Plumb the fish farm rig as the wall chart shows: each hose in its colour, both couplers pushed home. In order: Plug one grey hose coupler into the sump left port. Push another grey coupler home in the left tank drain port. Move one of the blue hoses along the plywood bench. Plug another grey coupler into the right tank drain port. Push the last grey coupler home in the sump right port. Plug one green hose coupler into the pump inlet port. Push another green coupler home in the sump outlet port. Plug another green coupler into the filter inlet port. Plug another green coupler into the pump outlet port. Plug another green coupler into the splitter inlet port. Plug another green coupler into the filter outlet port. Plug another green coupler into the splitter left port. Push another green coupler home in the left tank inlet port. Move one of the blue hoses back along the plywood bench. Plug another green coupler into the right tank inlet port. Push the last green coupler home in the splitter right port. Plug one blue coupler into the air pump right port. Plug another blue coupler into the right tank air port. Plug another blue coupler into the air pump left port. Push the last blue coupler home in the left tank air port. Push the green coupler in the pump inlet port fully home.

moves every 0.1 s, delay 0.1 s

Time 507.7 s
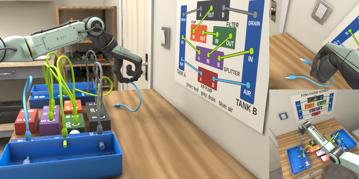C515 R495563525511599504594489532000t522546629i525563632m508554576r486552567e388526465

R504475497490495489500
R502476497490495490500
R499478495489496490500
R497478495489496489500
R492478496489496490500
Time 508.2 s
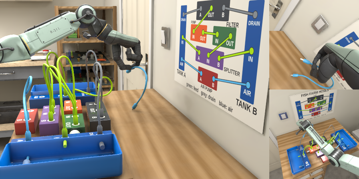C515 R497549521532594487587477544000t522546629i525563632m508554576r486552567e385529467

R488479496488496490500
R485480496488496491500
R484480498488497491500
R488483501487497493500
R492486505485498495500
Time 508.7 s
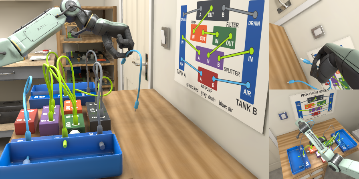C515 R490537519550581470578472556000t522547629i525563632m508554576r486552567e378534469

R495484506485498495500
R495482506485497495500
R495480501485497495500
R493480497486497495500
R490480490486496495500
